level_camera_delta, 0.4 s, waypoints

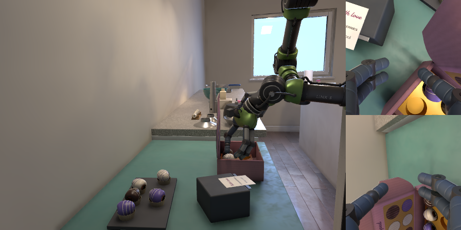R 314 198 1121, -77 57 28, 58 81 -7, 44, tips 0 -31 146, 12 29 147, -12 30 147. L 188 280 809, -38 91 -18, -43 0 90, 42, tips 0 30 145, 12 -29 147, -12 -30 146. Base. Camera 394, -1 18 98, 100 4 0

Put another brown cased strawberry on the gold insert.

R500500500500500500501t500499500i500500500m500500500 L460490400500500501499t500500500i500500500m500500500 B500500500
